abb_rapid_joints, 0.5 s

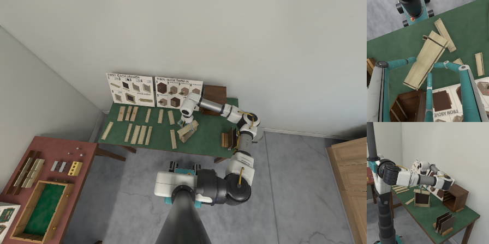R joints 75 23 -84 100 -103 93 -146, 427 21 192, -2 -1 -100, 74 67 -3, 46, tips 0 -43 199, 15 16 197, -17 16 197. Torso joints 479. Base. Camera 37 1 1180, 39 5 -92, 12 -99 0
MoveAbsJ [75.3,23.4,-84.3,99.9,-102.6,93.1,-146.5], vmax, fine, tool0;
g_MoveTo 45.9;
Set_thumb [0.0,-42.6,199.1];
Set_index [14.8,16.3,196.8];
Set_middle [-16.8,16.3,196.5];
Set_torso [478.5];
Set_base [0.0,0.0,0.0];

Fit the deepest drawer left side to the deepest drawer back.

MoveAbsJ [75.6,24.2,-84.8,99.9,-102.0,92.9,-152.7], vmax, fine, tool0;
g_MoveTo 31.2;
Set_thumb [0.0,-17.8,194.9];
Set_index [6.8,-2.2,191.8];
Set_middle [-9.5,0.9,192.5];
